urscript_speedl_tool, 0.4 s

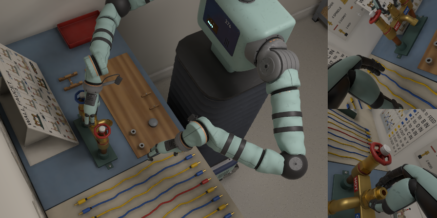R -126 1292 719, 0 100 0, -23 0 -97, 24, tips 14 20 105, 20 56 105, 6 58 105. L 120 1305 595, 0 100 0, 98 0 18, 71, tips 13 2 105, 20 -81 105, 5 -81 105. Base. Camera 1458, 8 86 51, 100 -9 0

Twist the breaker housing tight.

speedl(in_tool([0.001, -0.002, 0.000, 0.01, -0.01, 1.96]), a=5) # right
rq_move(236) # right
set_thumb([0.008, 0.060, -0.038]) # right
set_index([-0.005, -0.035, -0.017]) # right
set_middle([-0.003, -0.033, -0.016]) # right
speedl(in_tool([0.000, 0.000, 0.000, 0.00, 0.00, 0.00]), a=5) # left
rq_move(30) # left
set_thumb([0.000, 0.000, 0.000]) # left
set_index([0.000, 0.000, 0.000]) # left
set_middle([0.000, 0.000, 0.000]) # left
set_base([0.000, 0.000, 0.000])
